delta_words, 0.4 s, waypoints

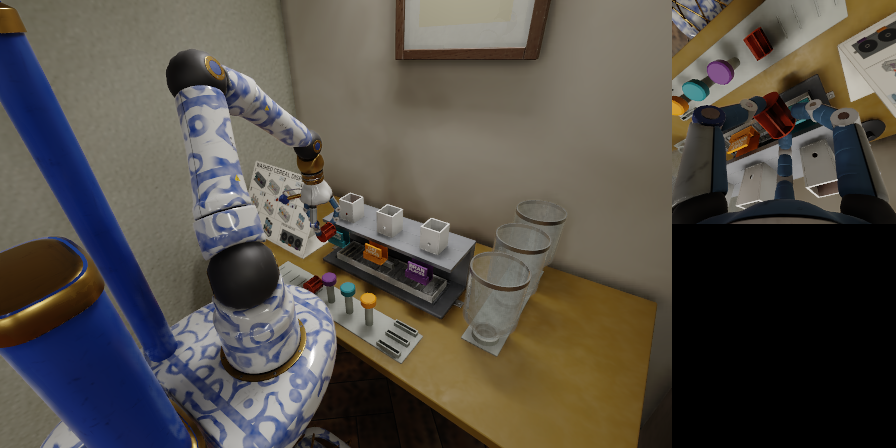R -86 513 841, 3 100 4, 21 -5 98, 38, tips 0 -32 146, 15 9 142, -26 17 146. Base. Camera 716, -4 52 85, 100 8 0

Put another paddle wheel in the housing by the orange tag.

R right 131 up 92 away 14 tipaway 2 tipright 2 close 15t500510497i500500500m509487496 B500500500
